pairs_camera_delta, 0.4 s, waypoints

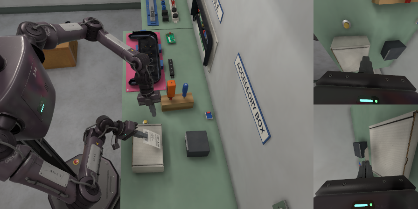R -59 151 1116, 80 32 50, -59 46 66, 0. L -14 48 1202, 24 84 49, 97 -17 -19, 0. Base. Camera 1189, 0 -56 -83

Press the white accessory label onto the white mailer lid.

R: position x=-20 y=+22 z=+32 grip=+1 | L: position x=+3 y=+37 z=-14 rotation rx=+0.1 ry=+0.0 rz=+0.0 | base forward=+0 left=+0 turn_left=+0.0
